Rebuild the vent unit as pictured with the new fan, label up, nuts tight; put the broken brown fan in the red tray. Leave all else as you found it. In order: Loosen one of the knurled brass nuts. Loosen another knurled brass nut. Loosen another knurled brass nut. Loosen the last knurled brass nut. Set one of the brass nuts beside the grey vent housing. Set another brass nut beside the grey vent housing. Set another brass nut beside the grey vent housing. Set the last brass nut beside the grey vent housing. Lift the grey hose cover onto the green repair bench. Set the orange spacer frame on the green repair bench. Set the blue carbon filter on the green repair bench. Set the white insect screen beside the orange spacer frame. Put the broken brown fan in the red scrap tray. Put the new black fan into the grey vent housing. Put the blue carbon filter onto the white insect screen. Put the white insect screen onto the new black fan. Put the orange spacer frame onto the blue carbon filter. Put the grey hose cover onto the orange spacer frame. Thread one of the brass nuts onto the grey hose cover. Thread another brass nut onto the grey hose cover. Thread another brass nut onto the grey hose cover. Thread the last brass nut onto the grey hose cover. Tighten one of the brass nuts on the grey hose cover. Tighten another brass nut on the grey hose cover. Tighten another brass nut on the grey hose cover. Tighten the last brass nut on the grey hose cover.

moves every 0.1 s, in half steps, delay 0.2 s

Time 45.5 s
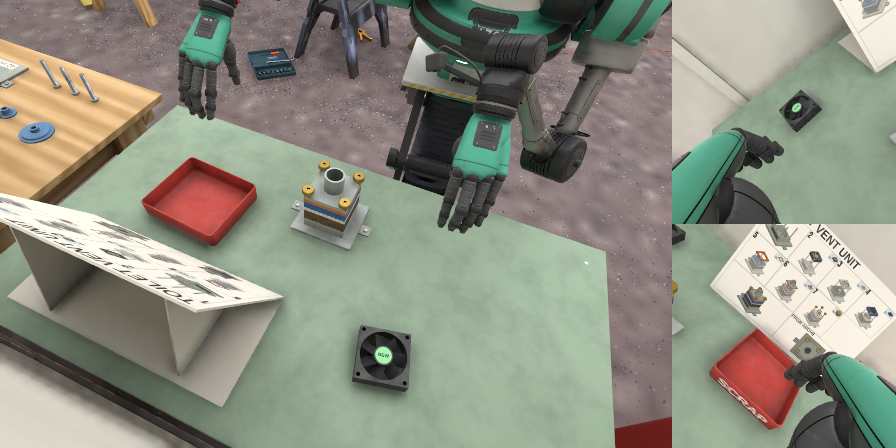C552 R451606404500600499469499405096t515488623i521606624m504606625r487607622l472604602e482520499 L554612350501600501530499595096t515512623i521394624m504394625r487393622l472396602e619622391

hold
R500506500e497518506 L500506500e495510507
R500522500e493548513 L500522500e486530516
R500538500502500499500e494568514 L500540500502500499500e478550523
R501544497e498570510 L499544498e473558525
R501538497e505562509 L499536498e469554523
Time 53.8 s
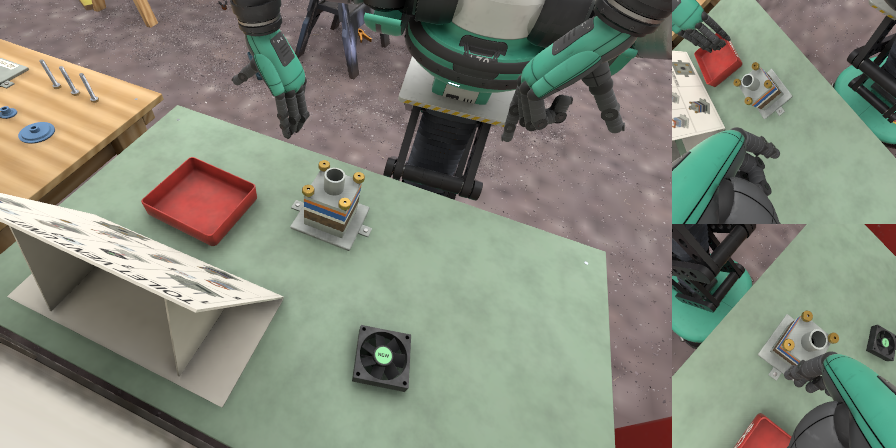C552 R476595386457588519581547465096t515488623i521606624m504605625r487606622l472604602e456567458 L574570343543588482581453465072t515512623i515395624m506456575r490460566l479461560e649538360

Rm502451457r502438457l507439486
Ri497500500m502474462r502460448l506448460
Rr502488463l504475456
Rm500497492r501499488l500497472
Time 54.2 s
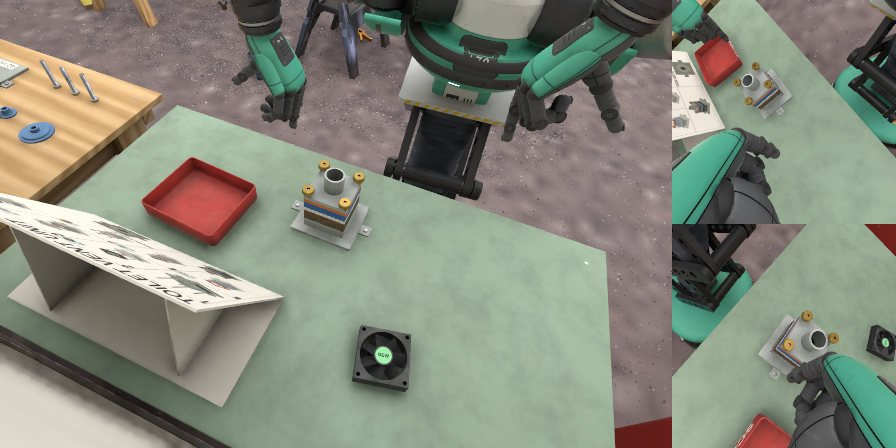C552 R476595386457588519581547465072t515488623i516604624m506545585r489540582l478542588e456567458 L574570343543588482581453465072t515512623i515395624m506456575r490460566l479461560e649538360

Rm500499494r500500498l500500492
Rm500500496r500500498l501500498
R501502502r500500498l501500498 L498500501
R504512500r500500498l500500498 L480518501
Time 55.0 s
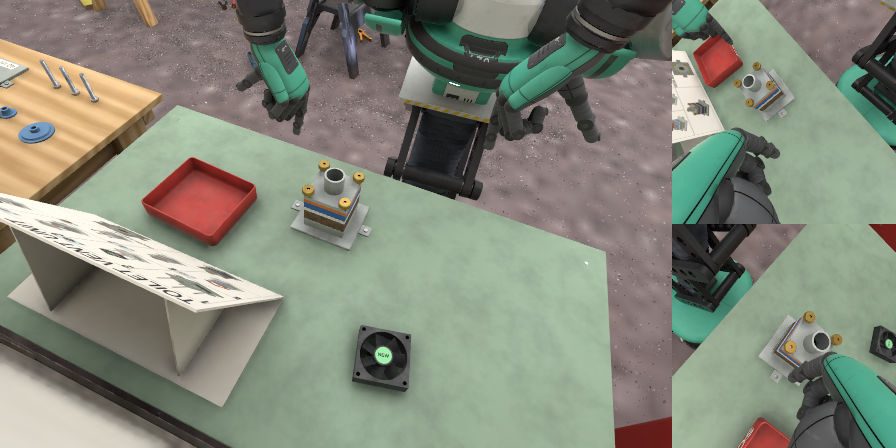C552 R478601385457588519581547465072t515488623i515605624m506543574r490540566l479539560e456568458 L565578343543588482581453465072t515512623i515395624m506456575r490460566l479461560e642540357

R517540494 L403584500498500501500
R512522496 L403584500
R504508500 L404584502
L415574501
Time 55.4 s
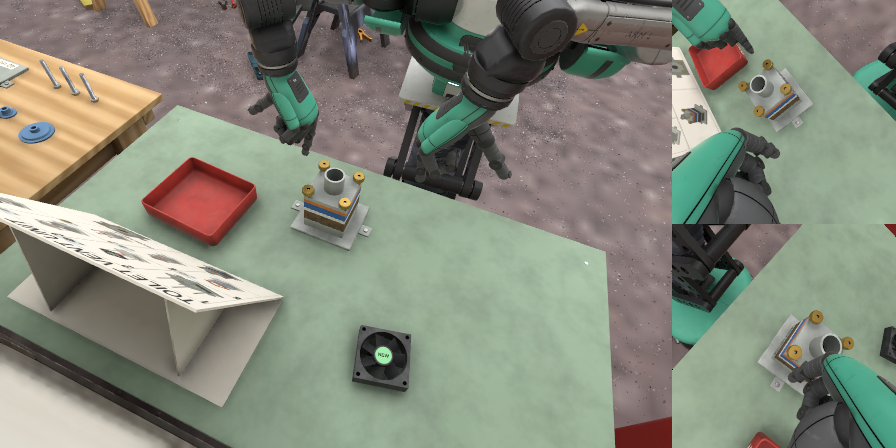C552 R481609384457588519581547465072t515488623i515605624m506543574r490540566l479539559e456569457 L544596343544588482581452465072t515512623i515395624m506456575r490460566l479461560e623546355

L433560501e437524512
L460536501e464514509
hold
hold
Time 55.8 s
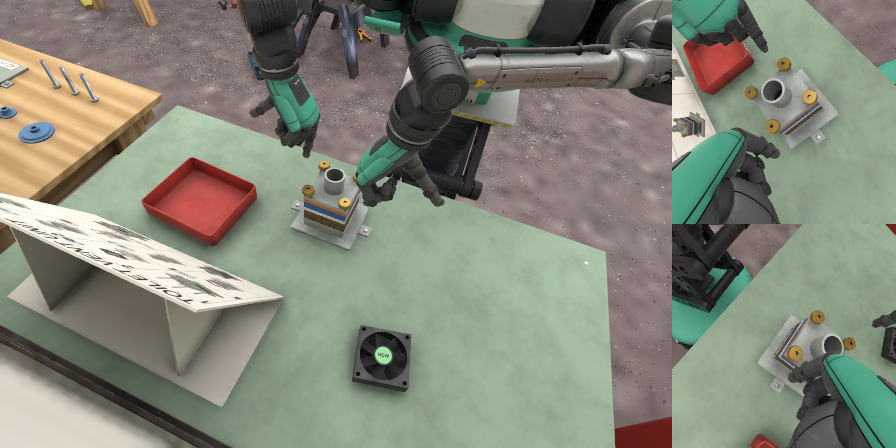C552 R481610383457588519581547465072t515488623i515605624m506543574r490540566l479539559e456569458 L530609343544588482581452465072t515512623i515395624m506456575r490460566l479461560e610552357

L502498499
hold
hold
hold
hold
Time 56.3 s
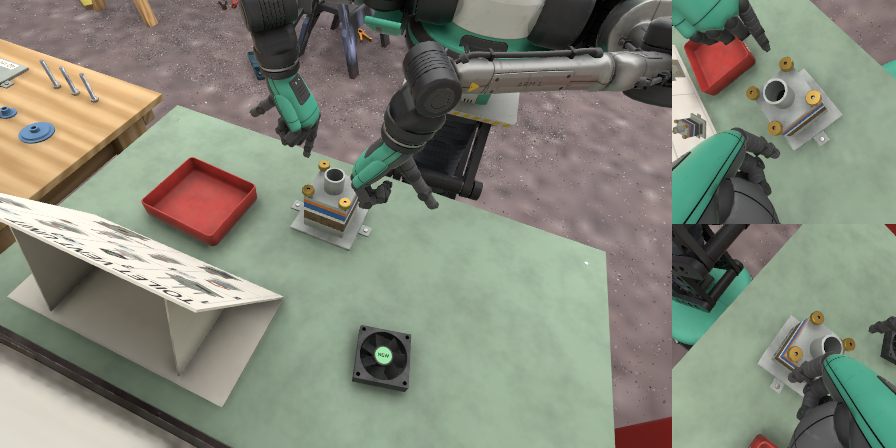C552 R482610384457588519581547465072t515488623i515605624m506543574r490540566l479539559e456569458 L530610343543588481581453465072t515512623i515395624m506456575r490460566l479461560e609553357

hold
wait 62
R504510498498500501500 L497512504500498500500
R505522497 L496526505
R506526499 L494532505
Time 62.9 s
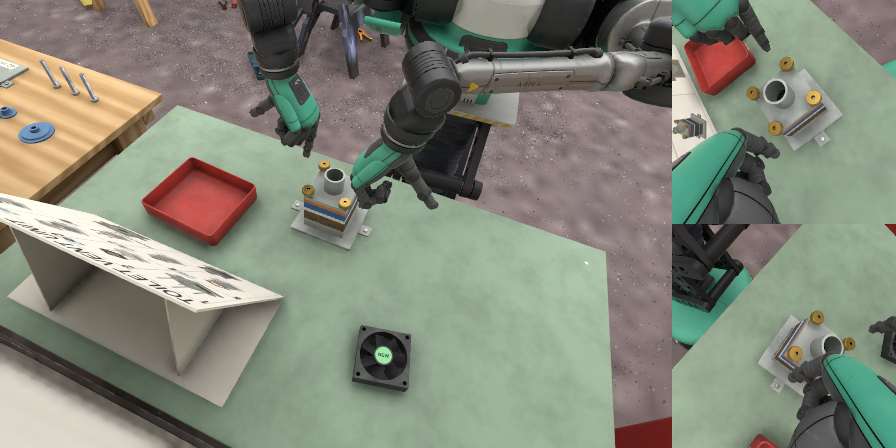C552 R482610383457588518581547465072t515488623i515605624m506543574r490540566l479539559e456569458 L530610343543588481581453465072t515512623i515395624m506456575r490460566l479461560e609553357

R507524496497500499500 L494528510501498502500
R513514486 L493518530
R526504476 L487506549
R543500478 L466498542
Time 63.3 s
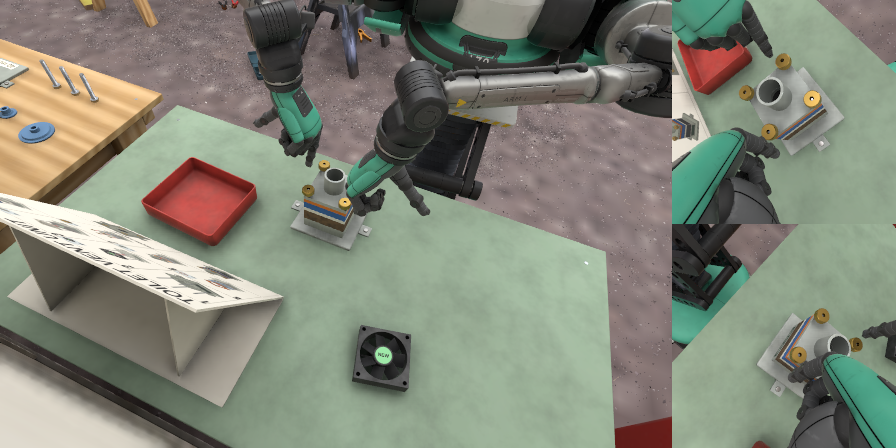C552 R484615382457589517581546464072t515488623i515605624m506543574r490540566l479539559e456570457 L528616347543588482582453467072t515512623i515395624m506456575r490460566l479461560e608556357

R554498492 L448498518e449518519
R540500520 L458498484i499493498e457536513
R512500545i503505499 L486498455i497491497e486530503
R474500541 L526500455i497497498
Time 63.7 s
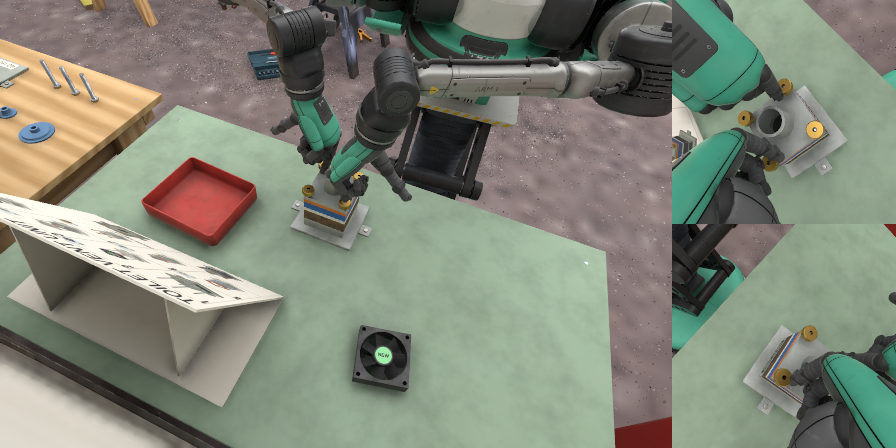C552 R493615380457589517581546464072t515488623i512607623m506543574r490540566l479539559e456571452 L520616352543588483581453465072t515512623i519394624m506456575r490460566l479461560e600559360

R451500519i504495503 L552498478i496503501
R458500484i500491504 L545500513i499507503
R484498456i496492503 L518502543i503507503
R523498461e502496452 L477502543i504503502
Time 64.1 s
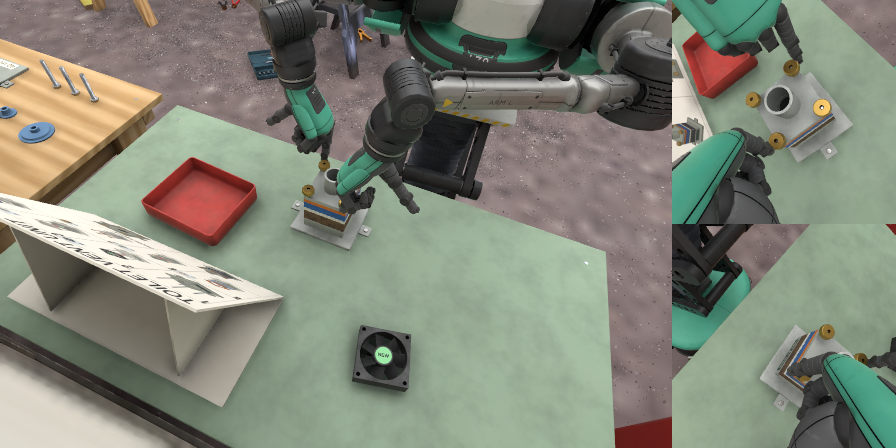C552 R486615384457589517582546465072t515488623i521605624m506543574r490540566l479539559e456571458 L527616347543589482583454468073t515512623i510393623m506456575r490460566l479461560e607560356

R548500484i497502499 L450498517i503498500
R540500520i499508498 L459498485i502491497
R517500545i502513497 L482498460i499480495
R475502542i505505499 L516498456i496475493
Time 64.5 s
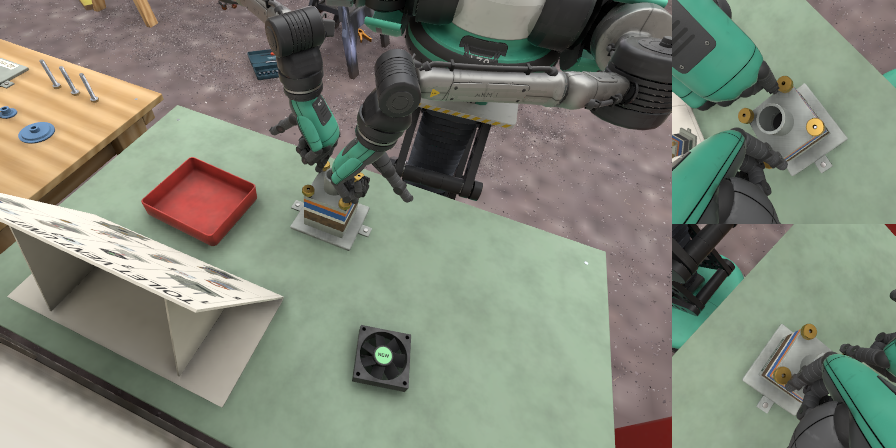C552 R493615380457589517581546464071t515488623i511603624m506543574r490540566l479539559e456570452 L522616351544588483581452465063t515512623i522413629m506456575r490460566l479461560e601561359

R444502518i504499501 L535498471i491475491e550490479
R453504479i501497501 L525502510i492479491e543488482
R483502455i498494502 L506502537i494486493e521492493
R521500458i494497501 L474502536i495488494e478498509
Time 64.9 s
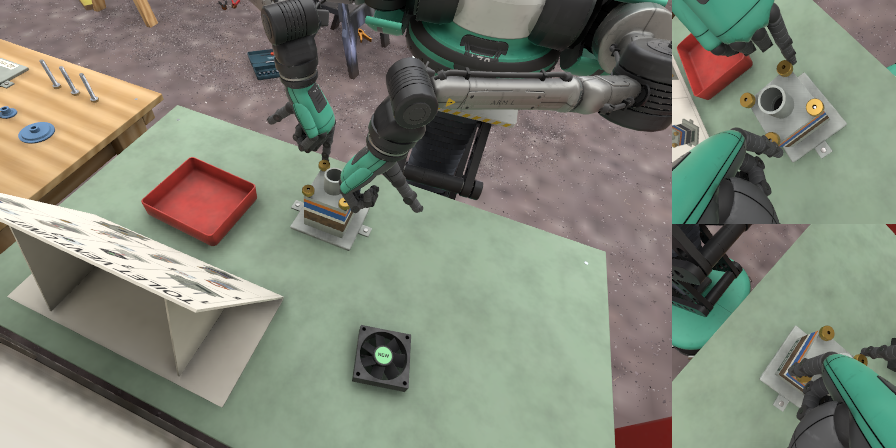C552 R487615384457589517582546465073t515488623i523608623m506543574r490540566l479539559e456570458 L527616348543588482582453466072t515512623i516394623m506456575r490460566l479461560e607560356

R549500481i496504499 L448500518e448502522
R541500519i497510497 L454500485i496482492
R517502545i500515495 L483500455
R480500544i504509497 L526498464i502507504
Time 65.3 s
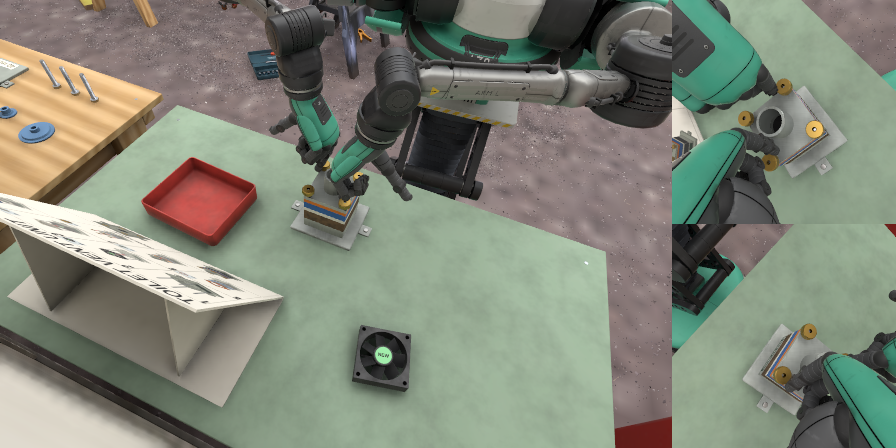C552 R492615380457589517581546463069t515488623i511601625m506543574r490540566l479539559e456570452 L520616351544588482581453466077t515512623i512384618m506456575r490460566l479461560e600561359

R454500524503498501500i506501500 L553496489i504510506
R456500489i504495503 L540496520i503510505
R479502459i498493503 L510500545i505510505
R512502458i494491503 L471502540i505505503e474490511
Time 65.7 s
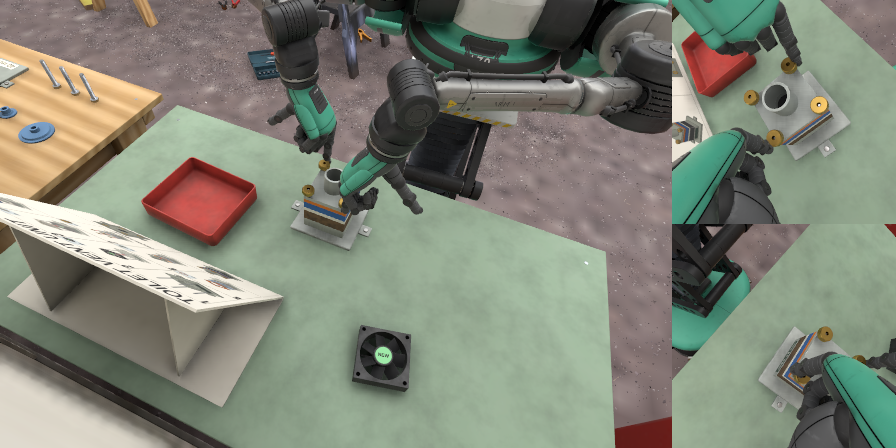C552 R488615384457589517582546466076t515488623i524614621m506543574r490540566l479539559e456570458 L528616347543589482582454468073t515512623i511392622m506456575r490460566l479461560e608561356

R535502473i487491503 L446502512i502502501
R530500501i485496500 L459502476i500499500
R508500525i484504498 L490502451
R475500526i487504497 L528502454i497498499
